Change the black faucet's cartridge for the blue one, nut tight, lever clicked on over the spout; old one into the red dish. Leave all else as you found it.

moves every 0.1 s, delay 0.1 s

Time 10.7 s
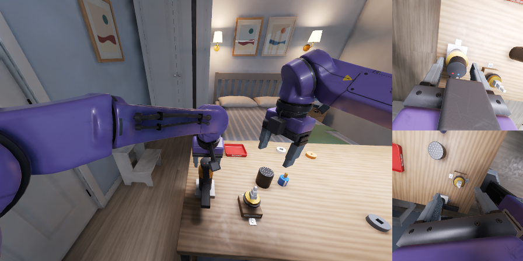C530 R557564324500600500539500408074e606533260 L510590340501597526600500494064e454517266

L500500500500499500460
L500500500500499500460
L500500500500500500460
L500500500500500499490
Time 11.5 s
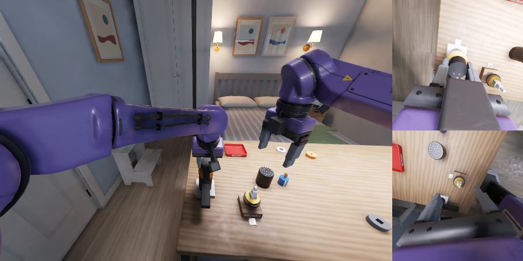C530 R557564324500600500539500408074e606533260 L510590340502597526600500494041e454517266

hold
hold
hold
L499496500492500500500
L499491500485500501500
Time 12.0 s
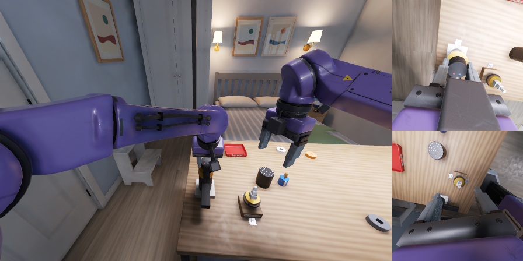C530 R557564324500600500539500408074e606533260 L510590340501597526600500494041e454517266

L499486501480500501500
L499480501480500501500
L497470500486500501500
L491461498
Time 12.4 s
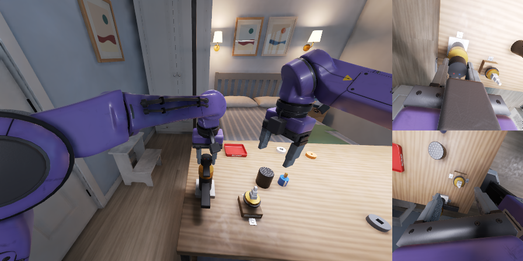C530 R557564324500600500539500408074e606533260 L510585341501600505600500494041e454522274

L473466495
R498500499500501500500 L453477491499500500500
R491501502500508500500 L435491489e449483480
R481504506500516500500 L427498488e443485478
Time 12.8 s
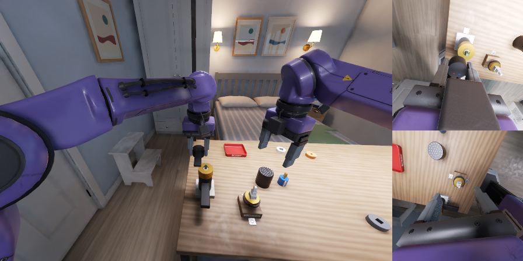C530 R557564324500600500539500408074e606533260 L500575339500600501600500494041e450521273

R471506510500526500500 L424502487e442489476
R463509513499533500500 L424503487e444493475
R458509514500538500500 L424503486e442500476
R456510515500540500500 L424503486e433511482
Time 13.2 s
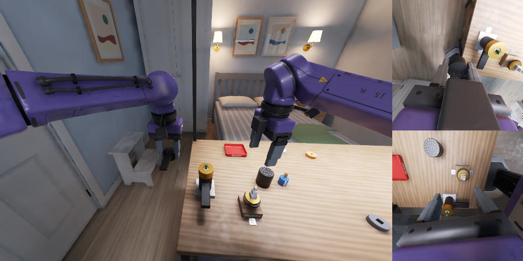C530 R548566328500600500510500400074e602533265 L475575335501600501600499494041e431516266

R455510516500541500500 L426504487e426522488
R455511516500541500500 L429504488e426531492
R455510516500541500500 L441504490e439531494
R456510515501541500500 L454502492e455528495
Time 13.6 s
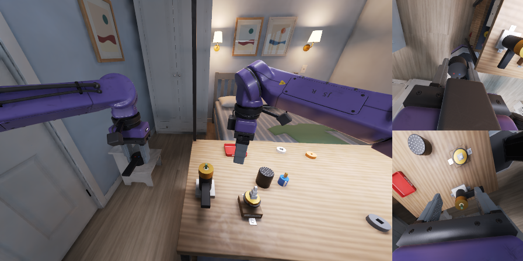C530 R533569333501600500464500407074e592532273 L451576331501600501600499494041e408522260

R457510515501541501500 L473501495
R458512515501541501500 L487500498
R460519514500539501500
R464527513500534500500
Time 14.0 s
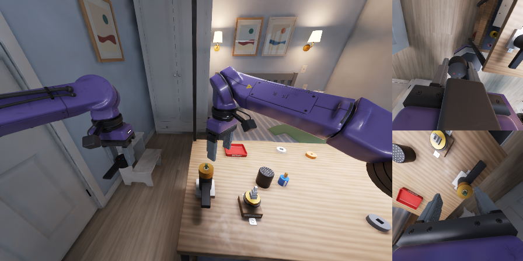C530 R518573338500600500425500434074e580534280 L442576329500600500600500494041e396529259

R474532509500524500500 L500500500
R485531505501514500500
R494522501501506501500
hold
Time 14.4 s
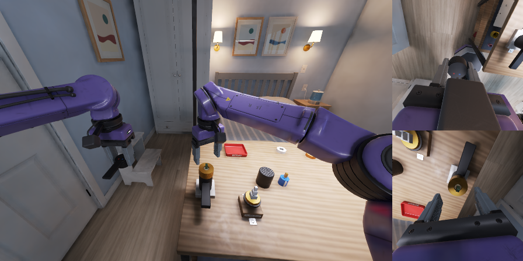C530 R510583341501600500410501456074e572538286 L442576329500600500600500494041e396529259

hold
hold
hold
R500509500500498500500
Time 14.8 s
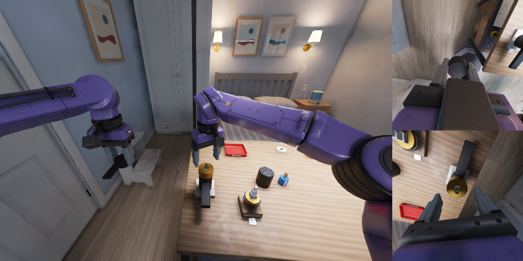C530 R510585341500600500410500457074e573539287 L442576329500600500600500494041e396529259

R501519500500496500500
R501528500500494500500
R501532500500493500500
R500529500500493500500
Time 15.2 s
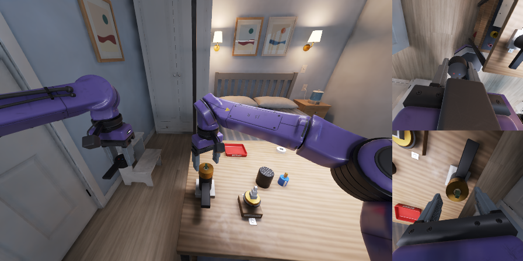C530 R510591341500600500412500453074e575541288 L442576329500600500600500494041e396529259

R500523500500494500500
R500516500
R500510500
hold
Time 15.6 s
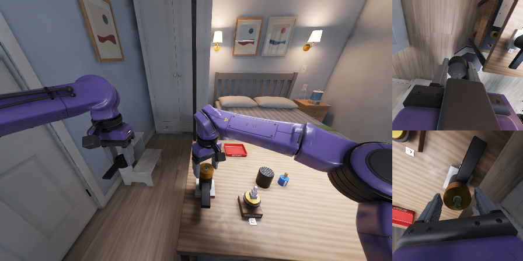C530 R510598341500600500415500448074e576545290 L442576329500600500600500494041e396529259

hold
hold
R500500499500500500460
R501500499500500500460
